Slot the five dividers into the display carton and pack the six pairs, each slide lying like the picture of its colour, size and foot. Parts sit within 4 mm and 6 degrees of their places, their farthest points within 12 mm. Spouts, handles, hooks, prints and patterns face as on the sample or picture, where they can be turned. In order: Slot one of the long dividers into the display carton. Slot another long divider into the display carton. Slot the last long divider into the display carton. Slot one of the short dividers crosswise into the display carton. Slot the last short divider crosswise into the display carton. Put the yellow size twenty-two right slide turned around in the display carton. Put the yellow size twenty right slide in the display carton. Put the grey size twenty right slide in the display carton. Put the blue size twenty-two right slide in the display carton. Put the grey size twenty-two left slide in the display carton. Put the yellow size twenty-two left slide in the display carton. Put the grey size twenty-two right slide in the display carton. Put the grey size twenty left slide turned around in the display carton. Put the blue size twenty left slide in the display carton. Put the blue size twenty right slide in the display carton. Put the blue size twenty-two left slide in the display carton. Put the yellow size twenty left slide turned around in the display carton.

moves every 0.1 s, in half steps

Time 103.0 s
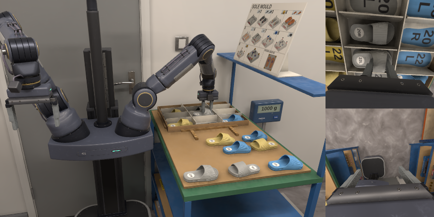C521 R407586432500600500402500482110e362516495 L569646605501600500599499517033e548542545

L497530501500500500518
L497516501
hold
hold
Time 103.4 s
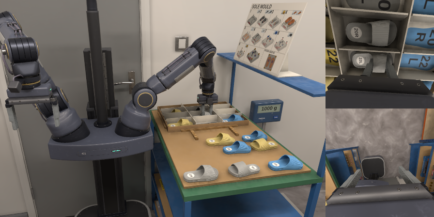C521 R407586432500600500402500482110e362516495 L569651606501600501598499517038e550545546

hold
hold
hold
hold
L498478499
